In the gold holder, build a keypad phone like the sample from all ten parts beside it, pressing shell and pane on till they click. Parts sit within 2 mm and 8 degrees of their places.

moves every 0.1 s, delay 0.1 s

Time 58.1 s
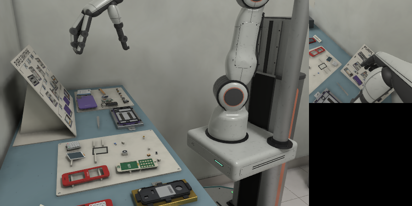C520 R450529476500600501411500455136t521485675i530648677m506649678r482650673l460647646e578487489

hold
B498504500
B493514500
B486528500
B480540500
R503498498 B476547500
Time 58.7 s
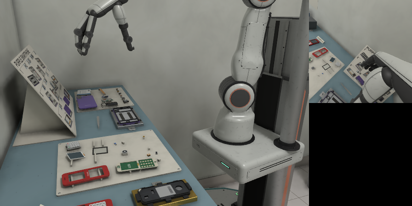C520 R457529471500600500411500455136t521485675i530648677m506649678r482650673l460647646e583487485

B474551500
B474550500
B478544500
B483534500
B489522500
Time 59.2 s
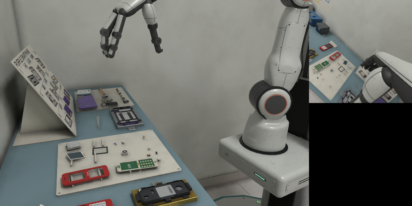C520 R480529454499600501411500455136t521484675i530648677m506649678r482650673l460647646e607487469

B496508500
hold
hold
hold
hold
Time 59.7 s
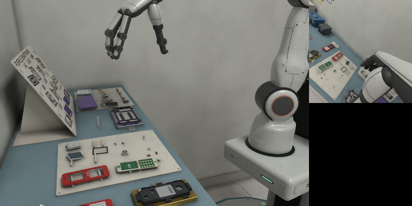C520 R483529452500600501411500455136t521484675i530648677m506649678r482650673l460647646e611487465

hold
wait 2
Ri498500500m500488500r500497501
Ri496500500m500457491r500465500l501486506
Ri493500499m501425462r501423476l505444506
Ri494500499m503430441r503418439l510413476
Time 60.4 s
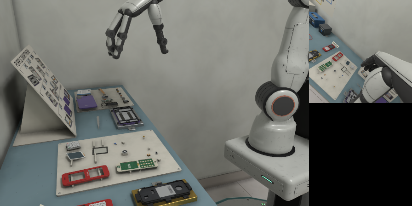C520 R483529452500600501411500455136t521485675i529649677m506642678r482647673l460647646e612487465

Rm506460441r503446429l508429440
Rm503488471r503483452l504466438
Rm500498487r501498482l501497463
Rm500500494r501500495l501500491
Rr500501494l501501495
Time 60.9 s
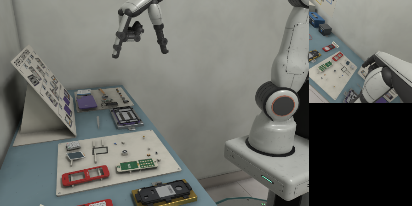C520 R483529452500600501411500455099t521484675i522648676m509562611r486556601l469554593e612487465

Rr500501495
Rr500500497l500500498
Rr500500499l500500499
hold
R500501500500501500500t500503501i499490502
R498507498500505500500t500508501i499484502
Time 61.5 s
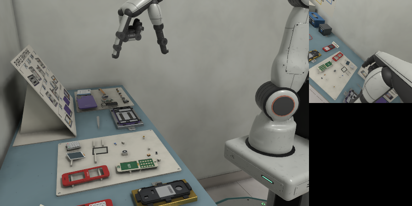C520 R483529452500600501411500455099t521484675i522648676m509562605r486557594l470555585e612487465

R496513495500509500500t500511501i500482501
R495516494500511500500t500511500i500487500
R495516494500511500500t500512500i500488500
R495516495500511501500t500513500i500486500
R494517495500512501500t500513500i500487499
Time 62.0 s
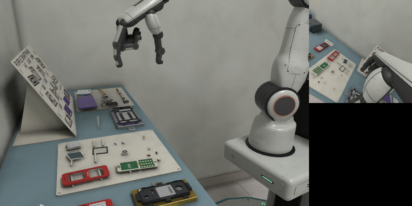C520 R481536449501600500405501469073t522499676i521625678m509562605r486557594l470555585e613487466

R494516495500512501500t500512500i500487491
R495517494500512500500t500512500i501488482
R495517494501511500500t500510498i502489481
R495517494501511501500t500510492i502490488
R495516495500511501500t501510484i502490496
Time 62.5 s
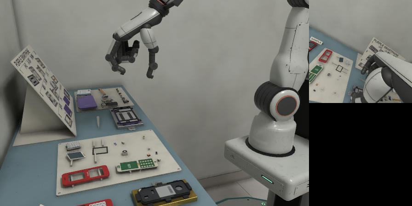C520 R478546446500600501400500492040t522520675i523601658m509562605r486557594l470555584e613487467

R495516495500511500500t500508484i501490499
R494516495500511500500t501510486i501488500
R494517494500512500500t502511493i501495500
R495517494500512500500t502510496i501495500
R495516494500511501500
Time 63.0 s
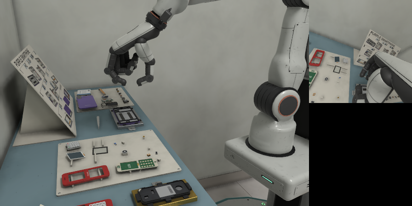C520 R475554443500600500401500512018t523535656i525587657m509562605r486557594l470555584e609486468

R495517495500511501500t500504500
R495517495500511500500t500508500
R495516495501511500500t500503498i501494497m500500499r500501499l501500499
R494516495501512500500t500500499i500499500m500500501r500501500l501500500
R495516494500512500500t500503500m500500501
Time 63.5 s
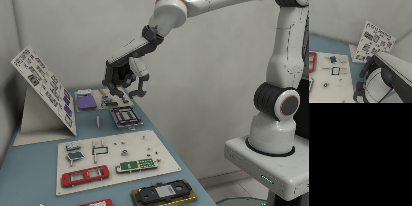C520 R472564440500600500406499535005t524545654i526582655m509562605r486557593l470555584e603486466

R495517494500511500500t501508498i501495498m500500499r500500499l500500499
R496517495500511500500t500502501i499501501m499500500r499500500l500500501
R496517496500511500500t500501501i499502501
R496517496500511500500m500500501r500500501l500500501
R496517496500511500500
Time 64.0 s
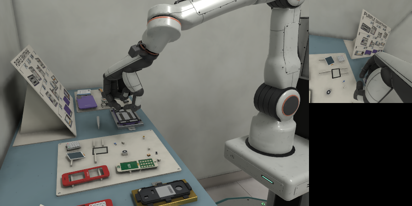C520 R469574437500600500416500554003t525548655i525583657m509562605r485557594l470555585e593486463

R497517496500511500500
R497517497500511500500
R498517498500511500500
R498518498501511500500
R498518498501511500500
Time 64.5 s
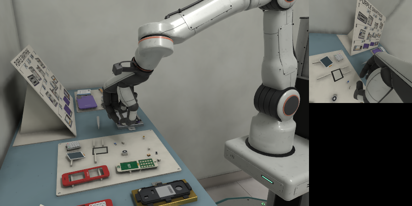C520 R467583435500600500430500571003t525549655i525584657m509562606r486557594l470555585e584488458

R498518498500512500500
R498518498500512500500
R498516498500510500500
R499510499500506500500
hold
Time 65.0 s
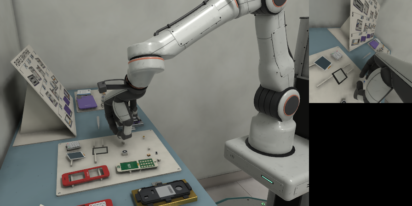C520 R466593433500600501446499584003t525549655i525584657m509562606r486557594l470555585e575491452

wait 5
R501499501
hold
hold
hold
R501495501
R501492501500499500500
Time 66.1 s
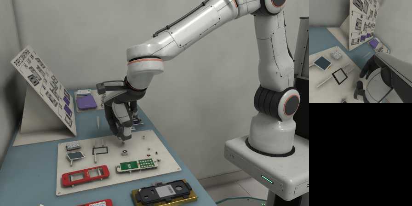C520 R466593433500600501446499584003t525549655i525584657m509562606r486557594l470555585e574491452

R501491502500492500500
R501492504500485500500t500504500i501497500
R501493506500482500500t500504499i501497499m500500499r500500499l500500499
R501495507499482500500t501510496i502491496m500500496r500501496l500501497
R502497509499481500500t500501499i500498499m499500500r500500499l501500500
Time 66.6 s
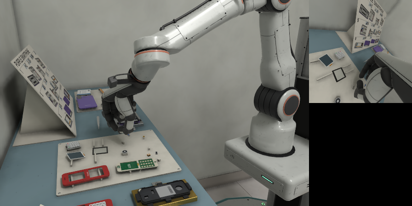C520 R466589435500600501431499573000t525552655i526582657m509562605r486557594l470555585e580489456

R502498509500481501500t500505498i500494498m500500498r500500498l501500498
R502499509500481501500t499496502i499503502m500500503r500500502l500499502
R502500509499482500500m500500502l500500501
R501501509499482500500
R501501509500482501500t500499501
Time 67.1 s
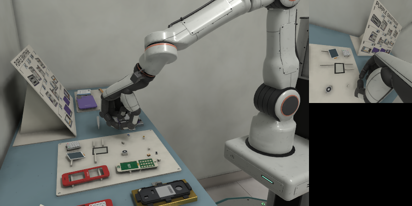C520 R466589439501600500409500541000t524553654i526580656m509562605r486557593l470555584e589487461

R501502509500482501500
R502502508499481500500
R501502508499481500500
R501502508499482500500
R501502508499483500500
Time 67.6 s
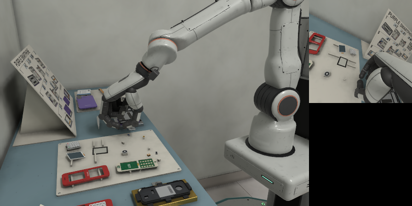C520 R467590443500600501400500510000t524553655i526581656m509562606r486557593l470556584e594486464

R501502507500483501500
R501502507500483501500
R502503506499484500500
R501503507499484500500
R501503507499483500500
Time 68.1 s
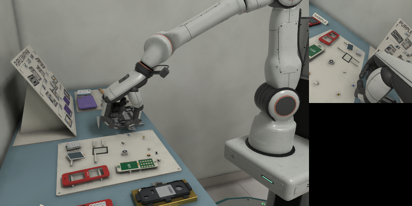C520 R467592447500600501403500475000t524553655i526581656m509562606r486557593l470556584e593486465

R501502506499484500500
hold
R500500501500498500500
R501500500
hold
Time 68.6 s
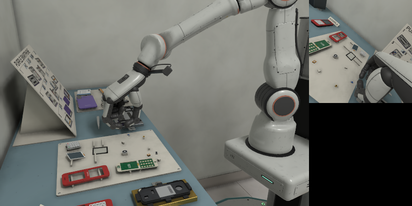C520 R467593449500600501409500459000t524553655i526581656m509562606r486557593l470556584e590487466

R503500498
R509503493
R513507490500501500500
R511509492500502500500
R506509496
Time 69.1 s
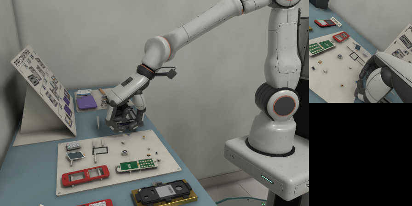C520 R471595446500600501408500460000t524553655i526581656m509562606r486557593l470556584e592486466

R503507498500501500500
R501504499500501500500
R500501500500501500500
hold
hold
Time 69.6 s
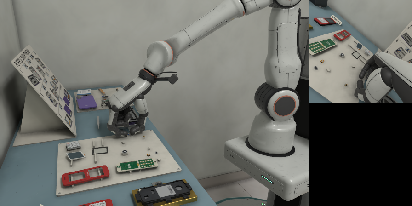C520 R472598446500600501407500462000t524553655i526581656m509562606r486557593l470556584e592486465

R501500500t500505500i500496500
hold
Rt500505500i500495500
Rt500499500i500498500
Rt500501499i500498499m500500499r500500499l500500499
Rt501503498i501497498m500500495r500500496l501500496
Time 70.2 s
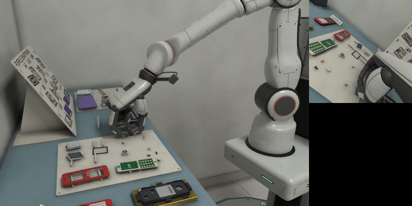C520 R472598446500600501407500462000t524557655i526578657m509561605r486557593l470556584e592486465

Rt501504498i501496498
Rm500500495r500500496l501501496
Rm500500495r500500496l501501496
R500498501r500500496
R500494501m500500496r499501496l500501497
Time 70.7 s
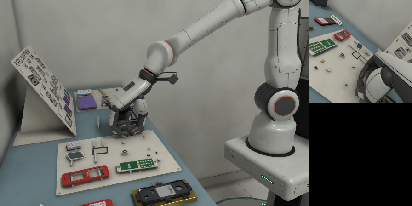C520 R472598446500600501407500462000t525557655i527577657m509562599r486557588l470556579e592486465

R501488499m500500496r499501496l500501497
R502480494500502500500
R505479485500503500500m500501497r500502498l500501498
R509485471500503500500
R512493459500503500500
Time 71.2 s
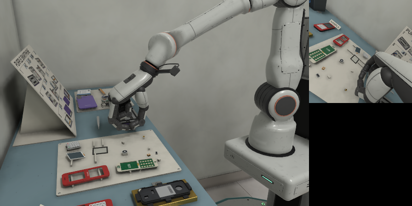C520 R473590441499600501406500465000t525557655i527577657m509562592r486559583l469558575e597486465

R513497453500503500500
R513499453500503500500
R514500452499503500500
R514500451499503500500m500501500r499501499
R513500452499503500500
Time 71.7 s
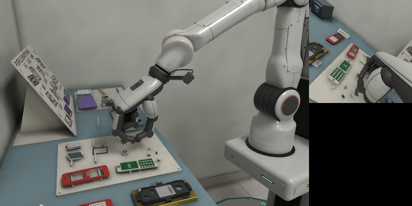C520 R480589415499600501405500470000t525557655i527577657m509563592r486560582l469559574e600486465

R513500452499503499500
R514500452499503499500
R514500453499503500500
R514500452499503500500
R513500453499503500500
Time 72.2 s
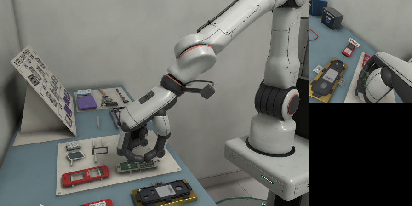C520 R487589389499600501403500476000t525557655i527577657m509563592r485560582l469559574e595486462

R512501457499503500500
R510503465499503500500
R507508475
R504511486499502500500
R502508495
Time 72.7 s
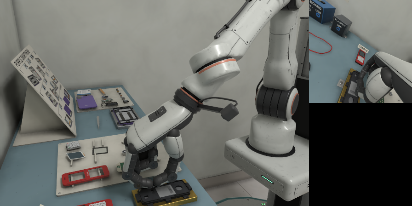C520 R492592370499600501402499481000t525557655i527577657m509563592r485560582l469559574e589488453

R501503500
R501501502
hold
hold
R499499501
hold
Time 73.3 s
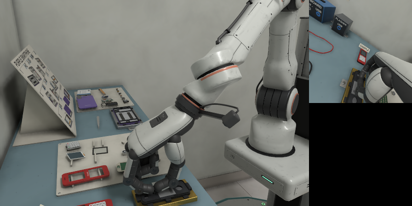C520 R493594369499600500402499482000t525557655i527577657m509563592r485560582l469559574e588488451

hold
R500500500
hold
hold
hold
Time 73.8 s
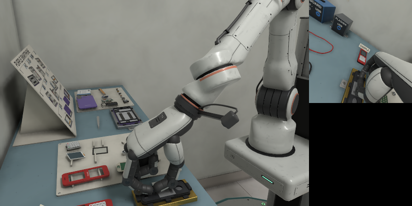C520 R492594369499600500402499482000t525557655i527577657m509563592r485560582l469559574e587488451

R501500501
R501501501t500503499i500497499
Rt500501500i500499500
Rt500499500i500501500
Rt500498500i500502500
Rt500497500i500503500
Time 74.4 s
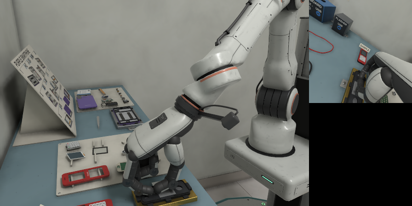C520 R493595369499600500402499482000t524556655i526577657m509563592r485560582l469559574e587488451

Rm500498504r500499502l500499502
Rt500498500m500499507r500500505l500500504
Rm500499507
R500498501m500500503r500500503l500500502
R500495501m500500502r500499502l501499501
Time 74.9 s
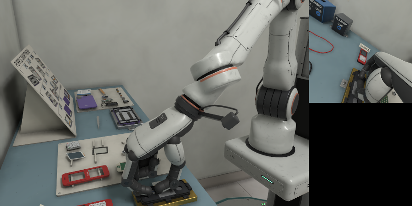C520 R493595369499600500402499482000t524553655i526580657m509562599r485560586l469558578e587488451

R500491503m500500503r500499502l501499502
R499487513500498500500r500500503
R497485524500496500500t500498500i499502500m500500503r500500503l500500502
R495489534500496500500m500500503r500500503l500500502
R494496540500496499500m500500503l500500502
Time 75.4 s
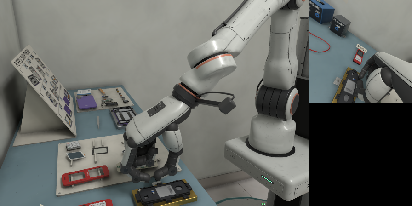C520 R492589375499600500402499478000t524552655i526581657m509562602r486559590l469557581e590487455

R494500543500495499500r500499502l501500502
R494499544500495500500
R494499543500496500500m499500501r500499502l501499501
R494500543501496500500r500499502
R494503542501495500500l501499501
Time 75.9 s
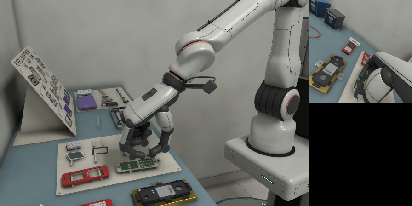C520 R488589396500600500404500471000t524551655i525583657m509562605r486558593l469557583e598486464

R494506540501495500500
R495508533501496500500l501499501
R496508524500496501500
R499505513
hold
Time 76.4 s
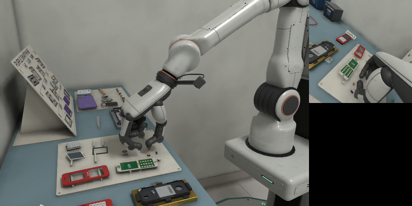C520 R485593416499600500407499462000t524551655i526583657m509561605r486557594l470555584e602486467

R500500500501500500500i500500499
R500500500i501500499
R501500500
R506502497500499500500
R510506494
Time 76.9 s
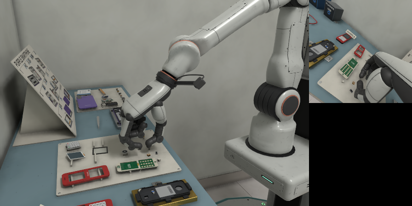C520 R485593416499600501408499462000t524551655i526582656m508562605r486557594l470555585e603486467

R510509494500499500500
R506510496500498500500i499500500
R503508499
R501505500500498500500
R500502500
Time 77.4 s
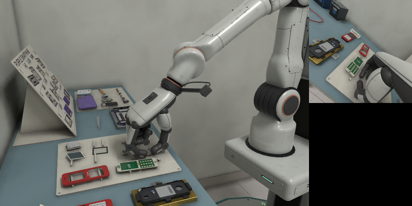C520 R489598413499600501409500459000t524551655i526582656m508562605r486557594l470555585e603486467

hold
hold
Rt500503500i500498500
Rt500505500i501496501
Rt500505500i501495500
Rt500504500i501495500
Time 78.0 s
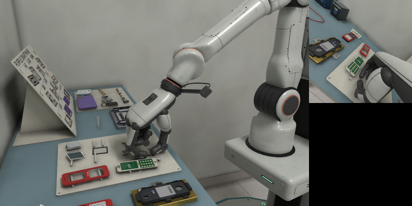C520 R489598413499600501409500458000t524552655i526582657m508561605r486557594l470555585e602486466

Rt500504500i500495500
Rt501501499i500498499r500500499
Rt501503497i500496497m500500496r500500496l500501497
Rm501500495l501500496
Rt500505498i500495498r500500496l501501496
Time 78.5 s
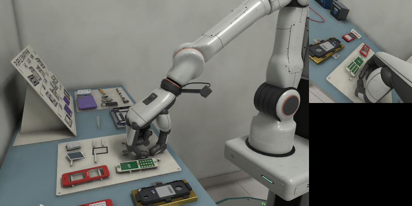C520 R489598413499600501409500458000t524555655i526578658m508561605r486557594l470555584e602486466

Rt501506498m500500495r500500496l501501496
hold
Rm500500496r500501496l500501497
Ri501495497m500500496r500501496l500501497
R500499501
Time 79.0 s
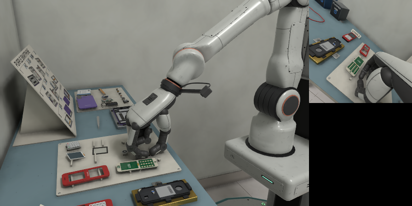C520 R489598413499600501409500458000t524555655i526578658m509562597r486557587l470557578e602486466

R501495501m500501497r500501497l500501497
R501490500
R500483496500502500500m500501498r499502498
R500479489500504500500
R500483474500504500500
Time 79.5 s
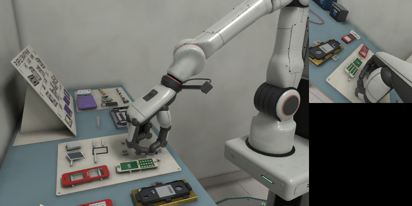C520 R489595413499600501409499459000t524555655i526578657m509563593r486558583l469559574e604486467

R500490460500504500500
R500497451500504499500
R500499448500504500500
R500500445500504500500
R500500447499504500500
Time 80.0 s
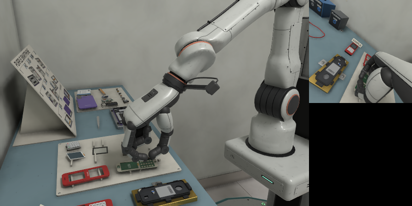C520 R489589391500600501406500467000t524555655i526578657m509563592r485559582l469559574e596486463

R500501452499504500500
R500502459499504500500
R500506470499503501500
R500510482499503501500
R501509493
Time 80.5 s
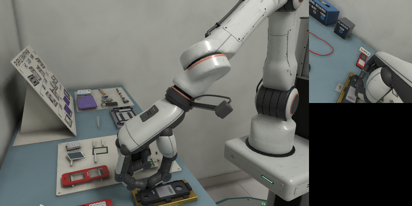C520 R489590368500600502404500473000t524555655i526578657m509563592r485559582l469559574e586489450

R500506499
R501502502499500500500
hold
R500498501499500500500
R500499501
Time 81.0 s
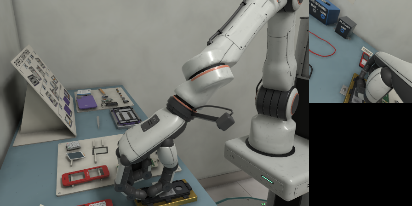C520 R489594365500600501403500476000t524555655i526578657m509563592r485559582l469559574e584489448

hold
hold
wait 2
Rt500504498i501496498
R500500501t500501499i500499499
Rt500499500i500501500
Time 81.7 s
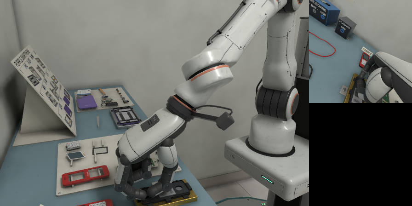C520 R489594365500600500403500476000t524555655i526578657m509563592r485559582l469559574e584489448

Rt500498500
Rt500498500i499503500
Rt500498500i499503500
Ri499503500
hold
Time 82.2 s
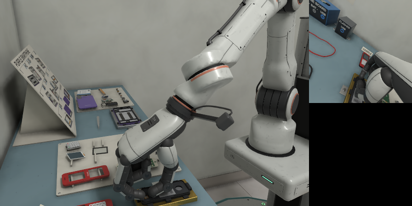C520 R489594365500600500403500476000t524552655i526580657m509563592r485559582l469559574e584489448

R501498501i500502501
R501495501
R501491503m500500501r501500501l500500501
R501488509500502500500i500499500m500499507r501499503l499500504
R502488517500504500500i500498499m500499510r501496505l499499505
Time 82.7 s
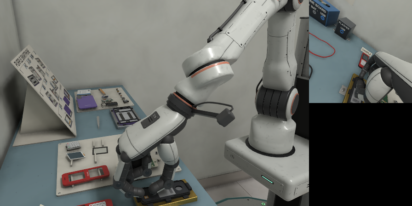C520 R489592365499600500403500476000t524552655i526582658m509563592r486559583l469559574e585489449

R504493521500504500500t501501499m500498507r501496505l501497507
R505497522500504500500m500499505r500497505
R503500514m500500503r499500503l501500502
Rm500500503r499500503l501500503
Rm499501503
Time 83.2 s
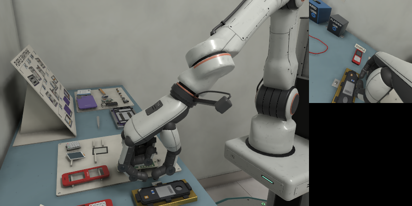C520 R491590374499600500402499482000t524553654i526581657m509561603r486555590l469556582e590487454

Rr500501502
R501499499r500501502
R503502493500501500500m500501501
R505505488r500501502
R505509488
